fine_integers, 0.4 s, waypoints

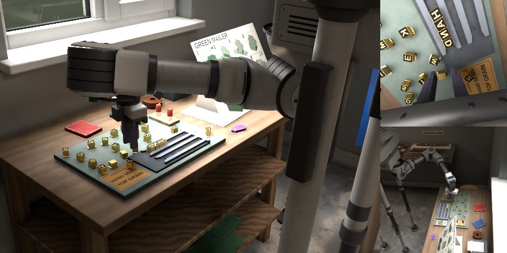R 695 25 66, 0 0 -100, -99 16 0, 28. Base. Camera -117 678 618, 60 -67 -44, -73 -68 3
69514,2544,6611,-20361,23921,-29,2803,0,0,0

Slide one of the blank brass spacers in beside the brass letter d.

70570,4345,6611,-19451,24689,-39,2803,-22,-4,0
